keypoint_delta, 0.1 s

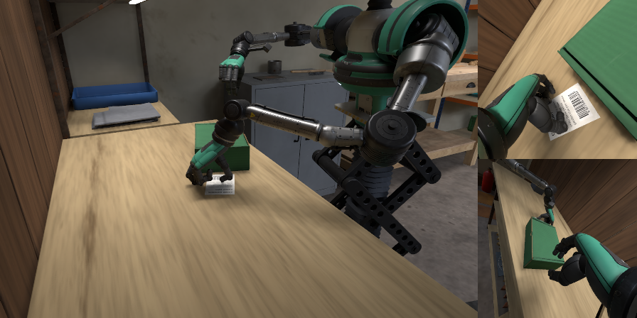R -18 226 1117, -9 96 -25, -29 -27 -92, 32, tips 15 23 124, 23 70 125, 6 70 125, -10 40 66, -21 39 60. L -74 401 741, 17 99 1, 99 -17 2, 28, tips 16 -17 106, 16 -76 107, 6 -44 75, -10 -40 66, -22 -39 60. Base. Camera 1241, 0 40 92, 100 1 0

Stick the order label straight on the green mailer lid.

R500500500498499496500502504t500500500m500500500r500500500l500500500 L501503500501500501501500501t500500500i500499500m500500500r500500500l500500500 B500500500
